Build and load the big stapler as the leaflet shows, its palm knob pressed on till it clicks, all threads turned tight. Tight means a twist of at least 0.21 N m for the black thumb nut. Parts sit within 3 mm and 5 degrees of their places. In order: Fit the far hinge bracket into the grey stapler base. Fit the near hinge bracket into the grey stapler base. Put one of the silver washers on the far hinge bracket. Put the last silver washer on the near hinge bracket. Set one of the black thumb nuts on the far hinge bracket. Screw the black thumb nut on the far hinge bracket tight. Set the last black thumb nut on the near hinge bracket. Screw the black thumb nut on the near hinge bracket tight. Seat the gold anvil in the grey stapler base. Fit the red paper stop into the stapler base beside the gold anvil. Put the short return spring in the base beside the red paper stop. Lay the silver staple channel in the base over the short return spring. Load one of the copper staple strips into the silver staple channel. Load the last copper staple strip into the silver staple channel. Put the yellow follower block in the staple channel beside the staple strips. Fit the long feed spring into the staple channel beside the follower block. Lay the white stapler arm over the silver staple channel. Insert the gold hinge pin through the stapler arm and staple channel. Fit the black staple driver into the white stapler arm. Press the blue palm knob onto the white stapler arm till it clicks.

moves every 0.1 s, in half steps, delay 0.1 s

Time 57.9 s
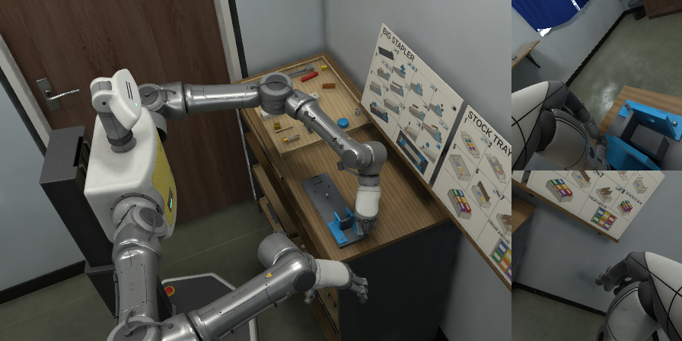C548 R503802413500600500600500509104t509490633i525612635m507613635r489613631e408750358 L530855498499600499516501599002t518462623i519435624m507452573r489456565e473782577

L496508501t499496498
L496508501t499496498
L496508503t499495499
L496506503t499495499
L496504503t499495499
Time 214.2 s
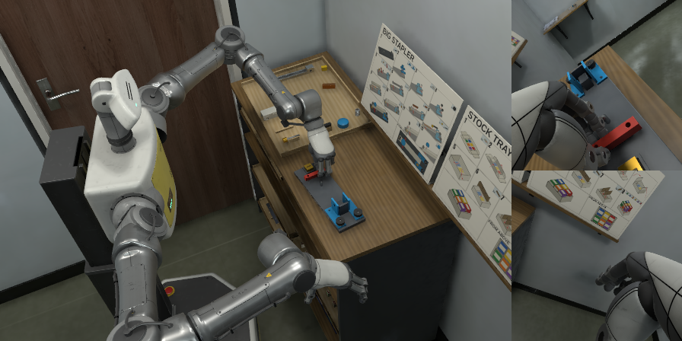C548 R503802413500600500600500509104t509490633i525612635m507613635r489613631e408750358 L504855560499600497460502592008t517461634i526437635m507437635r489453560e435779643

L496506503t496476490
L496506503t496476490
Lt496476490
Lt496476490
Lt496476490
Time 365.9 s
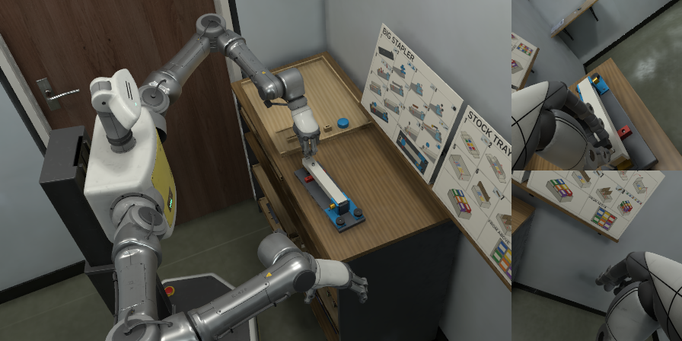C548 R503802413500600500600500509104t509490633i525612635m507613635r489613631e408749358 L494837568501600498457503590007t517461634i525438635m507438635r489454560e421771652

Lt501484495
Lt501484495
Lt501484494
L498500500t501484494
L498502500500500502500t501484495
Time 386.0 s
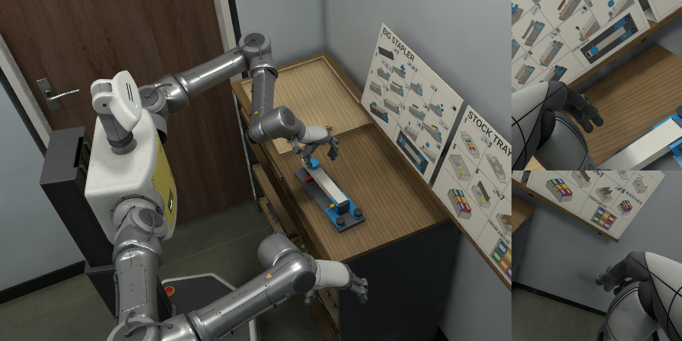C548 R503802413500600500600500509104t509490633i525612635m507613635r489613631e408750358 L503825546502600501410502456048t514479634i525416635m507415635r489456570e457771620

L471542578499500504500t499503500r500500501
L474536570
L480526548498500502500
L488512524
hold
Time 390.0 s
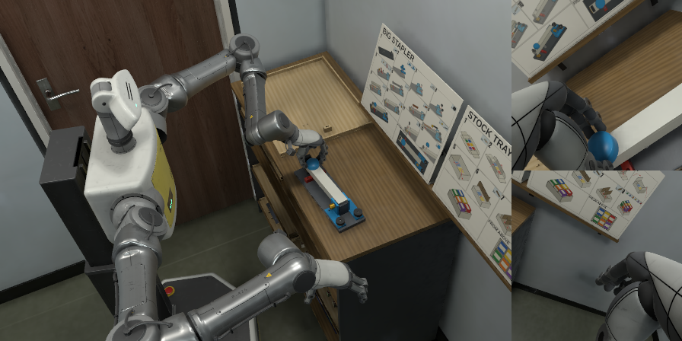C548 R503802413500600500600500509104t509490633i525612635m507613635r489613631e408750358 L498842559500600500410500456035t514476634i526425635m507424635r489456567e447781632

Lt501485497r500500497
Lt501485497m500507498r500499497
L498498502t501485497r500499497
L501498504t501485497
L503498504t501485497r500499498
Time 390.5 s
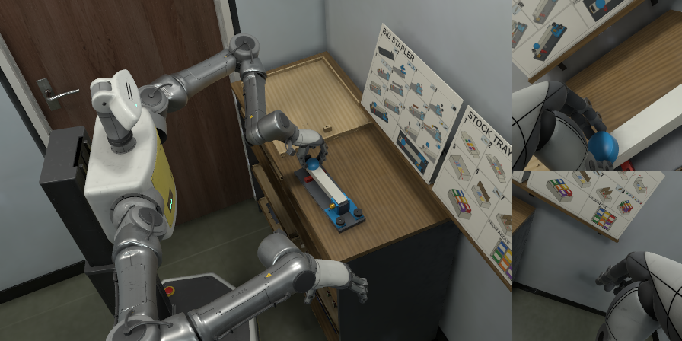C548 R503802413500600500600500509104t509490633i525612635m507613635r489613631e408750358 L498842559500600500410499456035t514476634i526426635m507425635r489455562e447781632

L503498504t501485497
L501498504t501485497r499498499
Lt501485497
Lt501485497
L496498501t501485497
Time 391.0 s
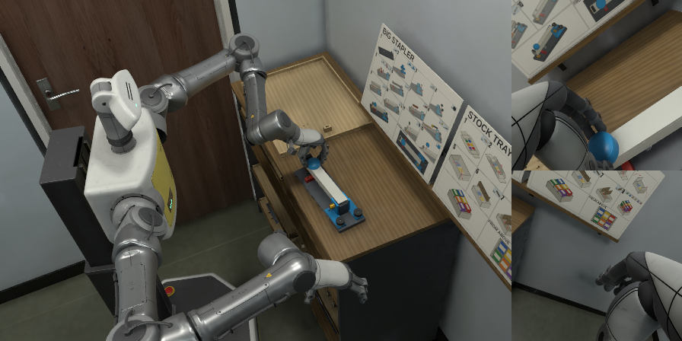C548 R503802413500600500600500509104t509490633i525612635m507613635r489613631e408750358 L499842559500600500410499456035t514476634i526426635m507425635r489453560e447781633

Lt501485497
Lt501485497
Lt501485497
Lt501485497
Lt501489498i499506499m500505499
Lt500496500i500502500m500502500
Lt500501500i500499500m500500499
Lm500499500
Lt500501500i500499500
Li500499500m500499500
Lt500503500i500497500m500497500
Lt499505500i500492500m500493500r500501503
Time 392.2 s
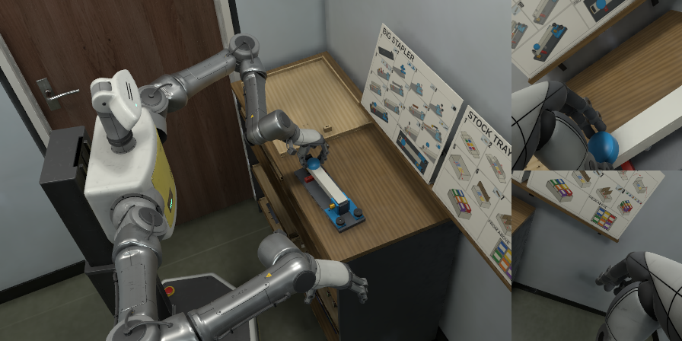C548 R503802413500600500600500509104t509490633i525612635m507613635r489613631e408750358 L499842559500600500410500456040t514479634i527423636m507422636r488453560e447781633

Lt499508500i499490500m500491500r501503506
Lt499508500i499490500m500491500r501503507
Lt499505500r500502507
hold
Lr500500503
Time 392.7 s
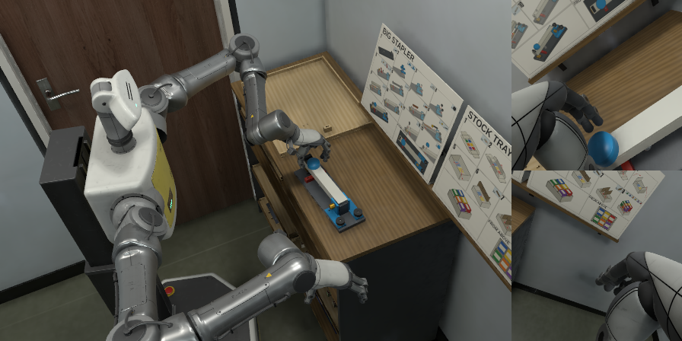C548 R503802413500600500600500509104t509490633i525612635m507613635r489613631e408750358 L499842559500600500410500456061t512488634i526411636m507411636r489457570e447781633

hold
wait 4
L498494502
L498472502
L498446498
L491424483e512450490
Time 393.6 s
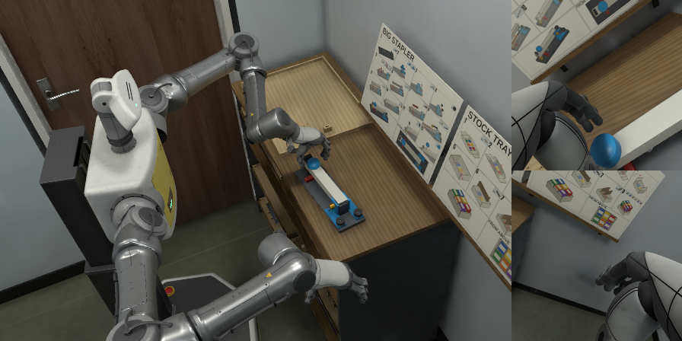C548 R503802413500600500600500509104t509490633i525612635m507613635r489613631e408750358 L499837559500600500410500456061t512488634i526410636m507411636r489457571e447778633

L481414465
L471426438
L464446423e549460436
L467466429e545448435
L475476450e530442450
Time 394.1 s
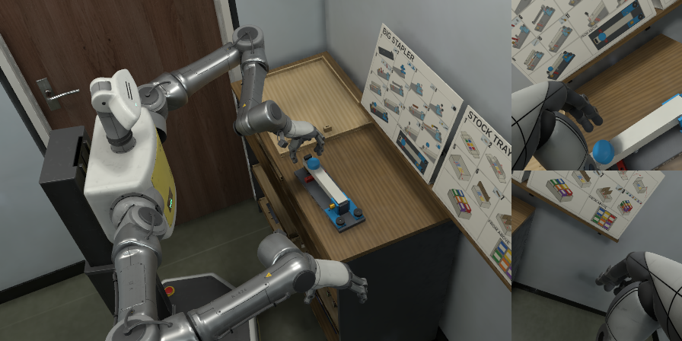C548 R503802413500600500600500509104t509490633i525612635m507613635r489613631e408749358 L492821545500600500410500456061t512488634i526410636m507411636r489457571e456765622

L485488474e514464475
hold
L496498503
hold
hold
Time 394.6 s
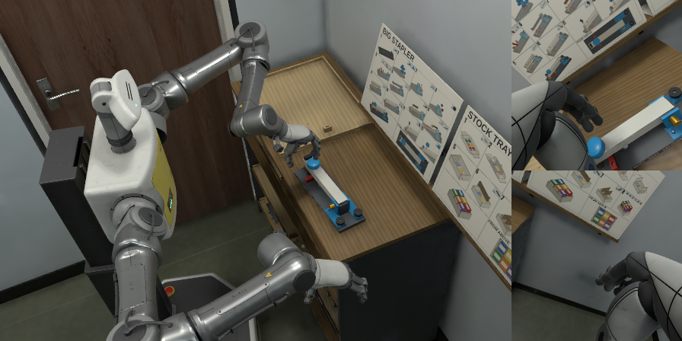C548 R503802413500600500600500509104t509490633i525612635m507613635r489613631e408750358 L490820541500600500410500456061t512488634i526410636m507411636r489457571e458761618

hold
hold
hold
hold
hold
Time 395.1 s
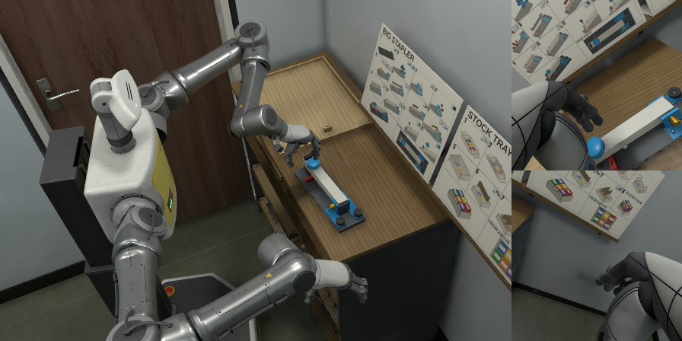C548 R503802413500600500600500509104t509490633i525612635m507613635r489613631e408750358 L490820541500600500410500456061t512488634i526410636m507411636r489457571e458761618

hold
hold
hold
hold
hold
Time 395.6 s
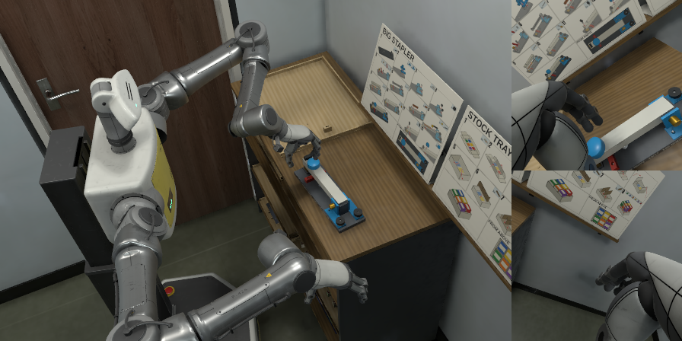C548 R503802413500600500600500509104t509490633i525612635m507613635r489613631e408750358 L491820541500600500410500456061t512488634i526410636m507411636r489457571e458761618

done
